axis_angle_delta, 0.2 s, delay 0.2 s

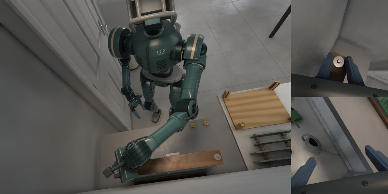R 292 -73 46, 42 60 -68, 83 5 56, 110. L 686 36 432, 40 -51 -77, -78 -62 1, 29. Base. Camera 636 255 1076, -41 -29 -87, -33 93 -16

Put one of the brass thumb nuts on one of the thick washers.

right position: 0.0 0.0 0.0
left position: -0.4 0.2 0.7; rotation: -0.01 -0.01 -1.00 0.2; gripper: 3.6
